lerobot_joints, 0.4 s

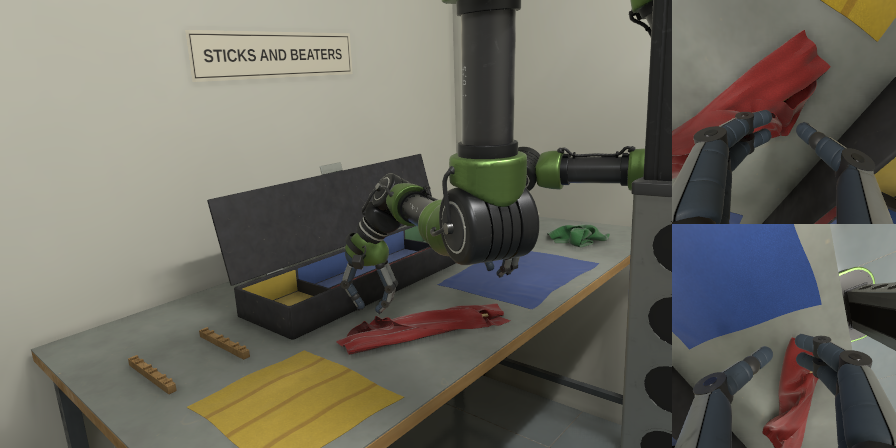R joints -14 -33 122 -23 -56 -144, 314 -199 892, 0 0 -100, -97 26 0, 25, tips 0 -21 145, 12 21 147, -12 21 147. L joints -30 -6 98 -34 -71 -120, 441 82 869, -1 0 -100, 91 43 -1, 27, tips 0 22 146, 12 -22 147, -12 -21 147. Torso joints 750. Base. Camera -289 822 1295, 72 -65 -24, -68 -73 -8
{"right_j1.pos": -14.0, "right_j2.pos": -32.8, "right_j3.pos": 122.3, "right_j4.pos": -22.5, "right_j5.pos": -55.6, "right_j6.pos": -143.7, "right_grip.pos": 20, "right_thumb_x.pos": 0.0, "right_thumb_y.pos": -21.1, "right_thumb_z.pos": 145.0, "right_index_x.pos": 11.5, "right_index_y.pos": 20.6, "right_index_z.pos": 147.0, "right_middle_x.pos": -11.5, "right_middle_y.pos": 20.7, "right_middle_z.pos": 147.1, "left_j1.pos": -29.6, "left_j2.pos": -5.9, "left_j3.pos": 98.4, "left_j4.pos": -33.7, "left_j5.pos": -70.5, "left_j6.pos": -120.1, "left_grip.pos": 21, "left_thumb_x.pos": 0.0, "left_thumb_y.pos": 22.4, "left_thumb_z.pos": 145.6, "left_index_x.pos": 11.5, "left_index_y.pos": -21.6, "left_index_z.pos": 146.7, "left_middle_x.pos": -11.5, "left_middle_y.pos": -21.1, "left_middle_z.pos": 146.6, "t1.pos": 750.0, "forward.pos": 0.0, "left.pos": 0.0, "turn_left.pos": 0.0}

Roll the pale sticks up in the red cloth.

{"right_j1.pos": -14.1, "right_j2.pos": -32.8, "right_j3.pos": 122.3, "right_j4.pos": -22.6, "right_j5.pos": -55.6, "right_j6.pos": -143.7, "right_grip.pos": 19, "right_thumb_x.pos": 0.0, "right_thumb_y.pos": -21.1, "right_thumb_z.pos": 144.9, "right_index_x.pos": 11.5, "right_index_y.pos": 20.9, "right_index_z.pos": 147.3, "right_middle_x.pos": -11.5, "right_middle_y.pos": 21.1, "right_middle_z.pos": 147.4, "left_j1.pos": -23.9, "left_j2.pos": -11.4, "left_j3.pos": 104.9, "left_j4.pos": -23.1, "left_j5.pos": -60.1, "left_j6.pos": -142.6, "left_grip.pos": 21, "left_thumb_x.pos": 0.0, "left_thumb_y.pos": 22.1, "left_thumb_z.pos": 145.5, "left_index_x.pos": 11.5, "left_index_y.pos": -21.5, "left_index_z.pos": 146.7, "left_middle_x.pos": -11.5, "left_middle_y.pos": -20.8, "left_middle_z.pos": 146.5, "t1.pos": 750.1, "forward.pos": -0.1, "left.pos": 0.0, "turn_left.pos": 0.0}
